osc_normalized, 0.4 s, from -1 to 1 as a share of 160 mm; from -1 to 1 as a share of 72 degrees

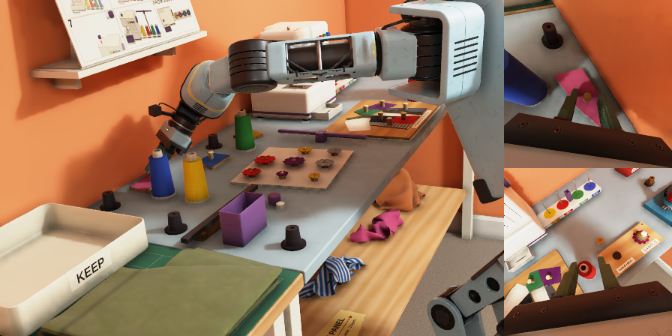R 559 -327 178, 65 0 -76, 0 -100 0, 36. L 610 613 29, 17 63 -76, 97 -25 1, 36. Base. Camera -744 1214 551, 78 -52 -35, -58 -81 -10

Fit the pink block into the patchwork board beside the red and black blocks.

[0.000, 0.000, 0.000, 0.000, 0.000, 0.000, 0.34, -0.002, -0.001, -0.002, 0.000, 0.000, 0.000, 1.00, 0.000, 0.000, 0.000]
